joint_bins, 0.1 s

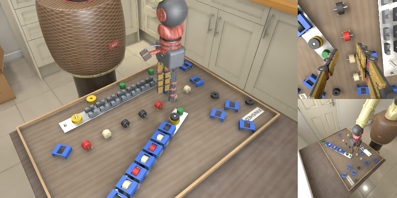R joints 13 27 40 82 -1 31 -77, 592 -128 72, -1 -1 -100, -91 41 0, 44. Torso joints 368. Base. Camera 940 -641 599, -48 57 -67, 78 63 -2

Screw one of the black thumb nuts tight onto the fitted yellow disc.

120 133 125 121 129 132 90 84 128 128 128 128
